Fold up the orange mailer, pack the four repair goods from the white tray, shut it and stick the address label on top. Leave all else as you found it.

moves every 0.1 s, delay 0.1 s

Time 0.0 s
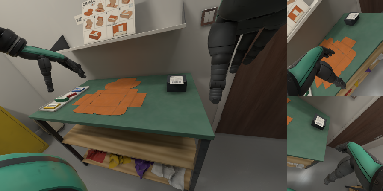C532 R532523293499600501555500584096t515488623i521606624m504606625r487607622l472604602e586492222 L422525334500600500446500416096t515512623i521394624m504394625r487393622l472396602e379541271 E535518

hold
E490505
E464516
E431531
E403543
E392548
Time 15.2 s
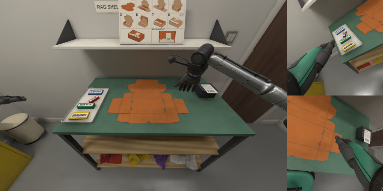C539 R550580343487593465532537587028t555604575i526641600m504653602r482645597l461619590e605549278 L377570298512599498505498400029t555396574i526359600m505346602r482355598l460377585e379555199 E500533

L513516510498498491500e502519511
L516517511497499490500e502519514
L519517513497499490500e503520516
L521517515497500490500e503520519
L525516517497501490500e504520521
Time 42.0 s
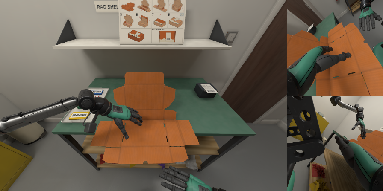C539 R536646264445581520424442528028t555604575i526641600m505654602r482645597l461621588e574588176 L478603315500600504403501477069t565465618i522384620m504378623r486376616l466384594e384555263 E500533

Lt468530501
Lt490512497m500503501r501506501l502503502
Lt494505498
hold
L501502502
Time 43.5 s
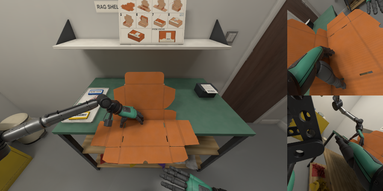C539 R536646264445581520424442528028t555604575i526641600m505654602r482645597l461621588e574588176 L483620331500600504402500481096t515512623i521394624m504393626r488393621l473397603e395563273 E500533

L500499506
L500499500l499498499
L500500488500501500500
L500501479500502500500
L500501484
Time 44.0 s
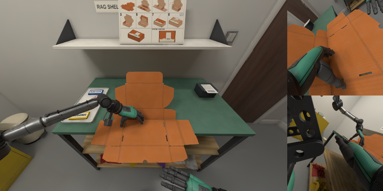C539 R536646264445581520424442528028t555604575i526641600m505654602r482645597l461621588e574588176 L483620329500600504402500482096t515512623i521394624m504393626r488393621l472396602e395563273 E500533

hold
hold
hold
hold
hold
hold
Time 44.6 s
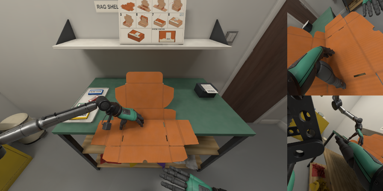C539 R536646264445581520424442528028t555604575i526641600m505654602r482645597l461621588e574588176 L483620327500600504402500482096t515512623i521394624m504393626r488393621l472395602e394563271 E500533

hold
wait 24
R481511498500502501500 L500510499500499500500
R462521498500503501500e492504501 L499518498
R456520505500503500500e497507506 L499514498
R460514514e503511513 L498513498
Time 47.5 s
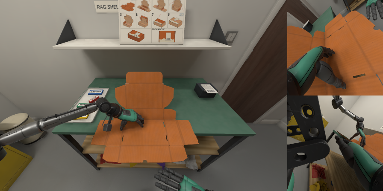C539 R528651264445581521425441530028t555604575i526641600m505654602r482645597l461621588e572589177 L483622327501600505402502481096t515513623i521394624m505394625r488393621l472395602e394564271 E500533

R464505524500501500500e501515519 L498513499498500502500m500500501
R468500529e496518521 Lt501499501
R469498531 Lm500499501
R472495527e499515523
R484480509500500498500e515500507 Lt502498500
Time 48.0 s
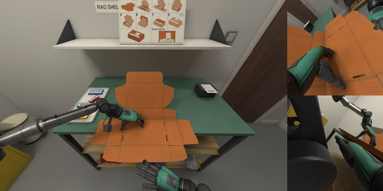C539 R508654276446581522425442531028t555604575i526641600m505654602r482645597l461621588e570597187 L484622327502600505402503481096t514513623i521394624m504394624r488393621l472395602e394564271 E500533

R497466490499500497500
R502460486498500496500 Lm500499502
R503462493498500496500
R503467501498500496500r501503498 Lt502497501m500499502
R503472507498500495500l499502498 Lt502496501
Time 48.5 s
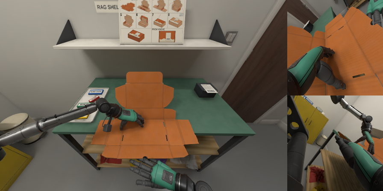C539 R505639275451585520421448532028t555604575i526641600m505654602r482642600l461621588e578593185 L483622327501600505402502481096t514513622i521394624m504393625r488393621l472395602e394564271 E500533

R503476512499500495500r500502497l499503496 Lt502495501
R502480515499500496500r500502497
R502484518499500496500e496511515 Lt503494501
R503488520499500495500r499501498l497505494e494513519 Lt503496501
R503491521498500494500r499502497l496505494 Lm500501501
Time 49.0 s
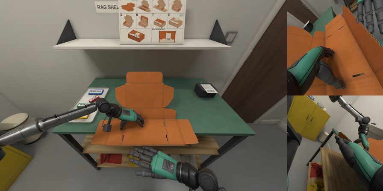C539 R507628280460590516417457534028t555604575i526641600m505654602r483644599l463618591e579596190 L483622327501600505402502481096t515511622i521394624m504392625r488393621l472395602e394564271 E500533

R503493521497500493500r499502497l495506493
R503496520497500492500l495506492 Lm500502501
R503498519497500492500l494506492
R503500518496500491500r500503497
R503502518495501490500l494504494 Lt503496501
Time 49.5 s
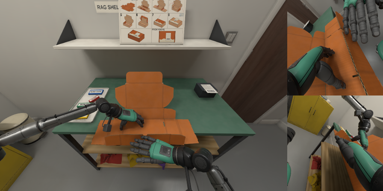C539 R509624289473595512411470536028t555604575i526641600m505654602r482643601l462624584e578603204 L483622327501600505402502481096t515512622i521394624m504393625r488393621l472395602e394564271 E500533

R502503519495501491500r500503497l495502496 Lm500502502
R502504518496500492500r500502497
R501505515497500495500i500500499r500500499
R501505511498500498500l499499501
R500505506i500500499l503497505 Lm501503502
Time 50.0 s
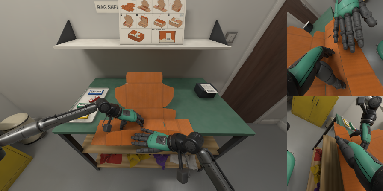C539 R510625297487599506408485537028t555604575i526640601m505654602r486645598l456628578e576606218 L483622327501600505402502481096t515512622i521394624m504393625r488393621l472395602e394564271 E500533

R500505504i501504495r495501498l504496506
Rl503496506
Rr493501497 Lm501503501
Ri500504495r492502497l502497504
Rr491502496
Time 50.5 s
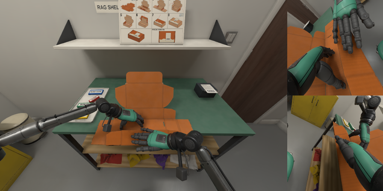C539 R510625298486599507408484537028t555604575i527640601m505654602r489643600l459625582e576606219 L483622328501600505402502481096t515512622i521394624m504393625r488393621l472395602e394564271 E500533

Rr490502496l502497504
Rr489502495l503497504
Rr489503494l503497505 Lm501504502
Rr489504492l503496505 Lt504496501
Rr488505491l503496505
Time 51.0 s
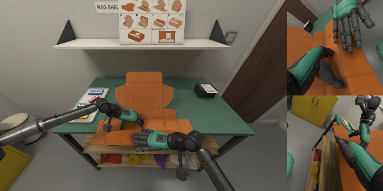C539 R510625298486599507408484537028t555604575i526641600m505654602r487644599l459625583e576606219 L483622328501600505402502481096t515512622i521394624m504393625r488393621l472395602e394564271 E500533

Rr487504491l503497504
Rr488504491l503496505
Rr489503491
Rr490503492
Rr493502493l503495506 Lm501505502
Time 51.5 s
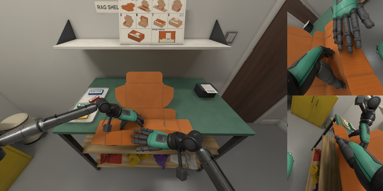C539 R510625298486599508408484537028t555604575i526641600m505654602r478651589l460624583e576606218 L483622328501600505402502481096t515512622i521394624m504393625r488393621l472395602e394564271 E500533

Rr494499497
R501506499r499497501l503495506
R500504491499500502500r507497507
R499502482500499505500r509495511l502494506e501495474
R499503477501499509500r506494512e503492465 Lt502496501
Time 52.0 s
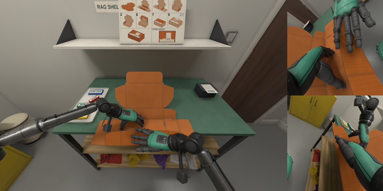C539 R510624296483598509410481538028t555604575i526641600m505654602r473651586l460625583e577606216 L483622327501600505402502481096t516512622i521394624m505393625r488393621l472395602e394564271 E500533

R498506474502499511500r509493512l502493507e505488460
R497510474503499511500r507492513 Lm500505502
R497511477503499510500r507493510l500498502
R497513478502499508500m499500499r505493509l499502498
R497516479501500507500r504493508l498504497
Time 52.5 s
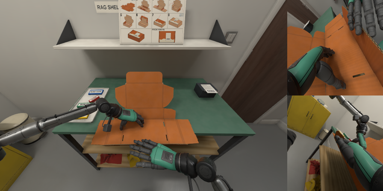C539 R507625283463591516416459535027t555604575i526641600m506652605r483647596l462618590e579599196 L483622328501600505402502481096t515513622i521394624m504393625r488393621l472395602e394564271 E500533

R497518482501500506500m497503496l498504496
R502517485501500505500m497504495r502495505l499502497e502488483
R520511485501500503500m497503497r501496504e511482483
R539503486500499501500m500500499l500501499e521475483 Lm500506502
R549497491499497498500m501499501r500498502e525476490
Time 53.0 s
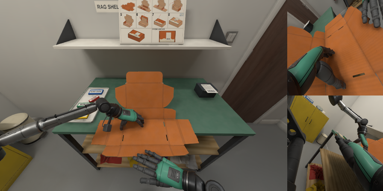C539 R512631273454587519420451533029t555604575i526641600m503655600r485642601l460622585e583590184 L484622327501600505402502481096t515512622i521394624m504393625r488393621l472395602e394564271 E500533

R548495496499496496500r499499501
R529497499r497504495
R510499501r497505495
Rr498504496
hold
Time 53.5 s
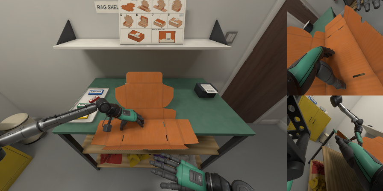C539 R528630271456588517417453530028t555604575i526641600m504653602r482645598l460623585e591582181 L483622327501600505402502481096t515512622i521394624m504393625r488393621l472395602e394564271 E500533

hold
Lt502496500
R500501502
R500502503
Ri500499500
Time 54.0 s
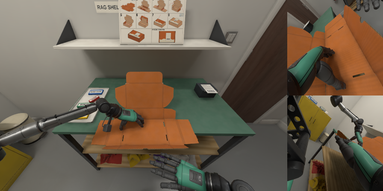C539 R528630271457589517417453530028t555604575i526641600m504653602r482645598l460623585e591582181 L483622327501600505402502481096t515513622i521394624m504393625r488393621l472395602e394564271 E500533

hold
hold
R521496504498497496500i501505494 Lm501506501
R542492507498493493500
R550490509498492493500 Lt502496501
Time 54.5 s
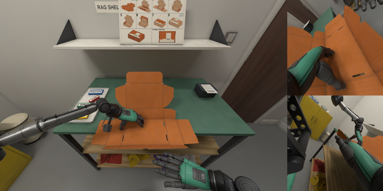C539 R534629272460590514414457528027t555604575i526639602m504653602r482645598l460623585e594582182 L483622327501600505402502481096t515512622i521394624m504393625r488393621l472395602e394564271 E500533

R550490510498492493500 Lm501507502
R549490509497492492500
R549491509497492492500
R550491509498492492500
R547491509498492492500 Lm500507503
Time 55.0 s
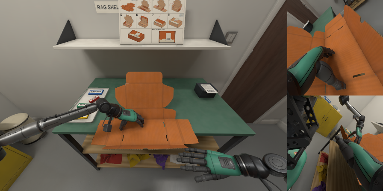C539 R561623276471595506406470516028t555604575i527640601m504653602r482645598l460623585e606576191 L483622327501600505402502481096t515513622i521394624m504393624r488393621l472395602e394564271 E500533

R528494506498495495500i500503496
R509498503
R501500502 Lt501495501
hold
Lt501496501
Rt501500500i500503497 Lm501508502
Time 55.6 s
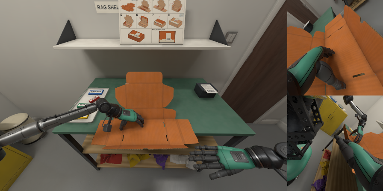C539 R572621278476597503404476511028t555604575i526640601m504653602r482645598l460623585e611574196 L483622327501600505402502481096t515512622i521394624m504393625r488393621l472395602e394564271 E500533

Rt514488507i499497504m500496504r500499501
Rt523461524i497484514m500485513r502492507l501498503
Rt508432540i496471521m500471518r503482515l504495507
Rt470414542i496471518m500468516r504476516l508489512
Rt441422525m500470510r503477513l509487512
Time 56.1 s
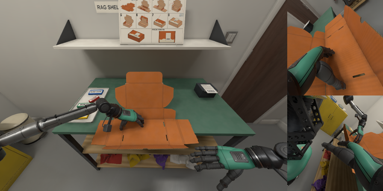C539 R572621278476597503404476511057t574552608i523619618m504630618r485631610l463619590e611574196 L483622327501600505402502481096t515513622i521394624m504394625r488393621l472395602e394564271 E500533

Rr502483508l506491508
Rt473477498r501488505l503496503
Rt490492497l502495503
Rt496497499
hold
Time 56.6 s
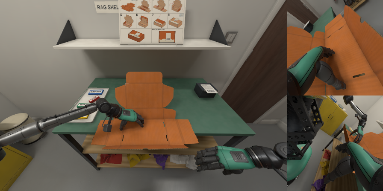C539 R572621278476597503404476511096t516488623i521606624m504607625r487607621l472603603e611574196 L483622327501600505402502481096t515513622i521394624m504394625r488393621l472395602e394564271 E500533

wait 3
Lt502495501
hold
Rt500501500i500499500m500499500r500499500l499501500
R499494508500500501500t500506501i500494501m500493500r500493500l500494503
R497483519500501502500t500511501i500489501m500488500r500488500l500490505
R496478526500501503500t500515501i500485501m500488500r500488500
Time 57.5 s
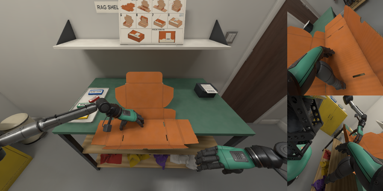C539 R571620279475597503404475511096t515490624i521603625m504604625r487604622l472600605e611574197 L483622327501600505402502481096t515513622i521394624m504393625r488393621l472395602e394564271 E500533

R496478529500501503500t500513500i500487500m500488500r500488500l500490503
R496480531500501504500t500512500i500488500m500488500r500488500l500489501e513495529
R497483533501501504500t500513500i500488500m500488500r500488500l500491500e513493531
R499489535501501504500t500512500i500488500m500488500r500488500l500494499
R500495537501501504500t500510500i500488500m500488500r500488500l499493499
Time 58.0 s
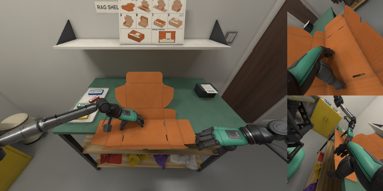C539 R569608294470595504406469512057t515511624i521582625m504584625r487584622l473580610e618572211 L483622327501600505402502481096t515513622i521394624m504393625r488393621l472395602e394564271 E500533

R500500538500500504500t500509500i500488500m500488500r500488500l500491500
R501502539501500504500t500509500i500488500m500488500r500488500l500490500
R501503539501501504500t500510500i500494500m500489500r500490500
R501504539501501505500t500506500i500495500m500495500r500495500l500495500
R501504539500501505500t500504500m500497500r500497500l500496500
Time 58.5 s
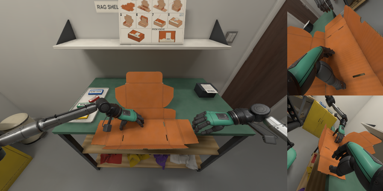C539 R569607314462593505408462513022t515527625i521564626m504565626r487565622l472568610e619573231 L483622327501600505402502481096t515513622i521394624m504394625r488393621l472395602e394564271 E500533

R500504539500502504500t500503499i500497499m500498499
R499505539499503504500t501514496i500492498m500495499
R498506539497504505500t500503499i500498500m500499500
R497506539496505506500t500508498i500496499m500498500 Lt502496501
R497506539495506506500t499494502i500504501m500502501
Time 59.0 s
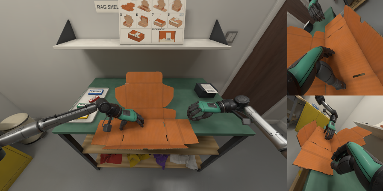C539 R569610335453588504413454518005t516538622i521557624m504559625r487562622l472564610e609580250 L483622327501600505402502481096t515513622i521394624m504393625r488393621l472395602e394564271 E500533

R497506538495507506500i500504501
R497506538495507505500
R497507539494507505500
R497507539494508506500
R498505529496506504500
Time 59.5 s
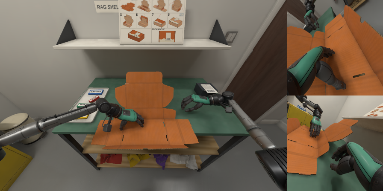C539 R567612355443582501422446533014t515532624i521561626m504561626r487562622l472564610e596578271 L483622327501600505402502481096t515513622i521394624m504394625r488393621l472395602e394564271 E500533

R499503513
R501502503500501500500
R501502501
hold
hold
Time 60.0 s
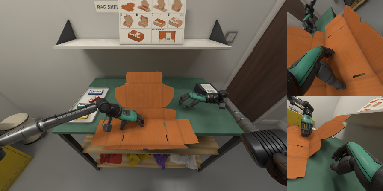C539 R566614362440580501427444539014t515532624i521561626m504561626r487562622l472564610e590573279 L483622327501600505402502481096t515513622i521394624m504394625r488393621l472395602e394564271 E500533

hold
hold
Lm500507503
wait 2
R497501501 Lm500507502
R485504498
R472507495e503519483
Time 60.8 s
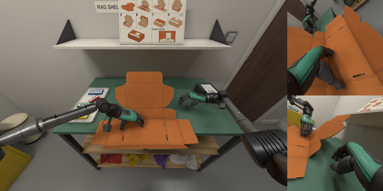C539 R566614362440580501427444539014t515532624i521561626m504561626r487562622l472564610e590574279 L483622327502600505402503481096t515513622i521394624m504394626r488393621l472395602e394564271 E500533

R465509494e502519482
R467508492
R483508487
R499507480501500500500
R504505471505499499500 Lm500507501
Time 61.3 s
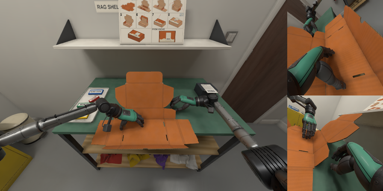C539 R551617357440580501426445539014t515532624i521561626m504561626r487562622l472564610e592583269 L484622327502600505402503481096t515513622i521394624m504394626r488393621l472395602e394564271 E500533

R499502465509497498500
R490497467510496498500
R482493471510496497500 Lt503496501m501506502
R474491477511496497500
R468491481511497498500
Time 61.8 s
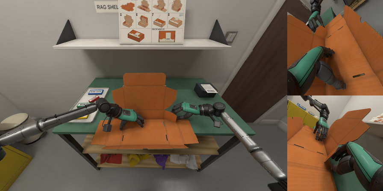C539 R548617341444582511422443527014t515532624i521561625m504561626r487562622l472564610e600589250 L483622327501600505402502481096t515513622i521394624m504394625r488393621l472395602e394564271 E500533

R463492485509503498500e503505479
R461495487508508498500i500502500e503504478
R464498493507508498500i500501500
R470500499506507498500m499502500
R483501502
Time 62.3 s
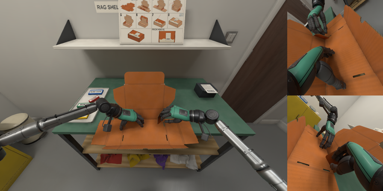C539 R529614334450582529420444522014t515532624i521562625m504561626r487561621l472564610e601592240 L483622328501600505402502481096t516513622i521394624m504393625r488393621l472395602e394564271 E500533

R497501502r500502500
R513500502498497502500
R526500502495494502500m501500500
R535503507492491502500
R540506512492490502500m500499500r500499500
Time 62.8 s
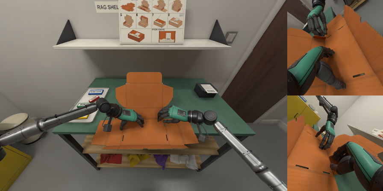C539 R531613334449582528420443521015t515532624i521562625m504562625r487563621l472564610e601592240 L483622327501600505402502481096t516512622i521394624m504393625r488393621l472395602e394564271 E500533

R546505506495492502500
R549503494497496500500
R544503476497496498500 Lm500507503
R536505462497494498500
R528506455498494498500e521485466
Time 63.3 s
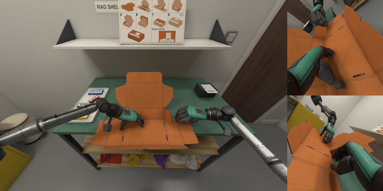C539 R554615330445583514419444516014t515532624i521562625m504561625r487562621l472564610e606587241 L483622327501600505402502481096t516513622i521394624m504394625r488393621l472395602e394564271 E500533

R521506452499495498500
R512504448500498499500
R503503445501500499500 Lm500506502
R498503444502501499500
R497503444503501500500
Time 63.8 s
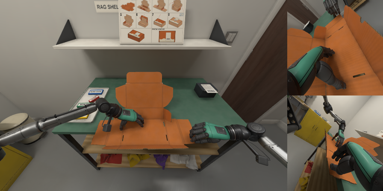C539 R564617303447584511417446511014t515532624i521562625m504561625r487562621l472564610e614579217 L483622327502600505402503481096t516513622i521394624m504394626r488393621l472395602e393564271 E500533

R495503445503501500500
R490503451502501499500e480489448
R478502470e486492469 Lm500506501
R467501489500500500500e493499489
R462500500e498504501
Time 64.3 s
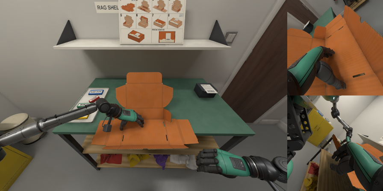C539 R559619277448584517416446510014t515532624i521562625m504561625r487562621l472564610e606575190 L483622328502600506402503481096t515512622i521394624m504394626r488393621l472395602e394564271 E500533

R464500506e501505507
R480499515e505507516
R498500525501499500500e508509525
R504501534505496500500e509513534
R502500540509493499500
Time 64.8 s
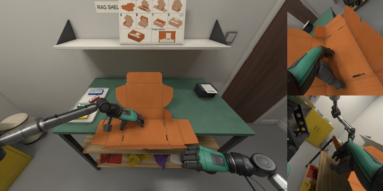C539 R546619282448584517416446509014t515532624i521562625m504561625r487562621l473564610e608578196 L484622327501600505402502481096t515512622i521394624m504393625r488393621l472395602e394564271 E500533

R497496541511492499500
R492491539511491499500
R486486534509491500500l499501499
R481484528507490500500
R477488520505489500500l499501500 Lm501506503
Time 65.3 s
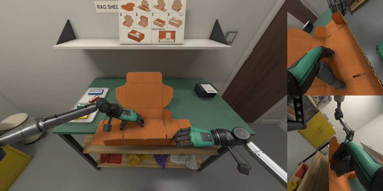C539 R543615302446581523416448486014t515532624i521562625m504561625r488561621l473563609e609585218 L483622327501600505402502481096t516513622i521394624m504394625r488393621l472395602e394564271 E500533

R474494512501489500500m500503501r500504501
R471499506495491499500m499510503r499507503
R471503500489493498500m499513505r499507503 Lm503499502
R473508496483497497500m499515506 Lm503496501
R476512494480499496500m499515505 Lm504492501
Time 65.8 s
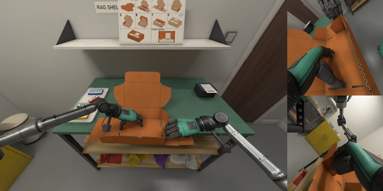C539 R531611307443581511419447473010t515532624i521561625m504554622r488559621l473564609e605589235 L483621328502600506402503480096t516511622i521394624m502403626r488393621l472395602e393564271 E500533

R482512493484500496500r500499499e495502510 Lm503490500
R486511493490500498500i500509502m500505501e498501503 Lm502486500
R491507496495501499500i500512503m500499500e498501500 Lm501484500
R498502499498501499500m501495499 Lm501483499
Rm501494498 Lt503498500m500483499
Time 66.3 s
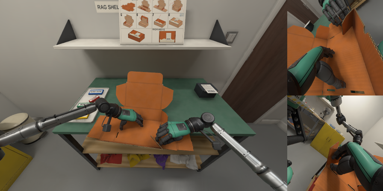C539 R524616303446584491418446485017t515532624i521560625m503568627r487562621l473564609e603590239 L483622328502600506402503481096t516510623i521394624m506401626r488393621l472395602e394564271 E500533

Ri501504501m500495499 Lm499485498
Lm499491499
Rm500499500
Ri500502501 Lm499500501
Lm499502501
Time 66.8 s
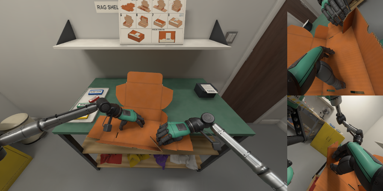C539 R524616302447584491417446486015t515532624i521563625m504561626r487562621l473564609e603590239 L483622327500600505402501481096t515511622i521394624m505384624r488393621l472395602e394564271 E500533

Lm499504502
Lm499506502
Ri500501501 Lm498507502
Ri500501500 Li501501500m498509502
Lm499511502
Ri500501500 Lm499512502
Lm499514503
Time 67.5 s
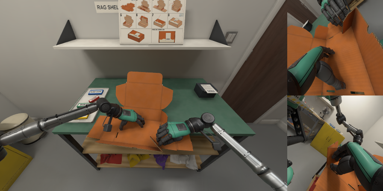C539 R524616302447584491417446486015t515532624i521562626m504561625r487562621l473564609e603590239 L483622327500600505402501482096t515512622i521395624m504386624r488393621l472395602e394564271 E500533

R502499503503500501500i501500500 Lm499515503
R510494509512500502500i501500500 Li500502501m499516503
R518490513519501503500i500500499 Li500503501m499518503
R523491511520503503500i499499500 Li500505501m499518503
R525495506516505502500 Li500506502m500518503
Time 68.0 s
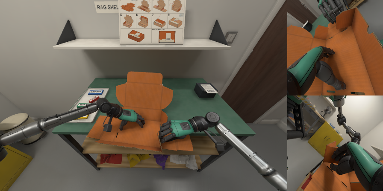C539 R528613306444583504419447477015t515532624i522562625m504561625r487562621l473564609e605589237 L483622327500600505402501482096t515513622i521396624m504388624r488393621l472395602e394564271 E500533

R525500501508508501500 Li500508502m500518503
R528502496501509501500 Li500508502m500518503
R536502492498507500500 Li500506502
R542502489496505499500 Li500506502
R540503486489506497500 Li500503500
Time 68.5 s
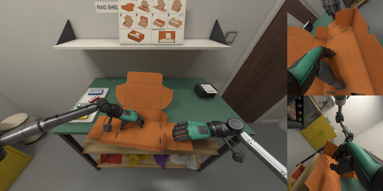C539 R544612305445580523417448480014t515532624i521561626m504561625r487562621l473564609e610585223 L484622327501600505402502482096t515513622i521401626m503394625r488393621l472395602e394564271 E500533

R535504485482510496500 Li500502500m501514502
R529505485479512495500e513478482 Li500500499
R522504487482511495500 Lm500511503
R511503494490506497500
Lm500510503
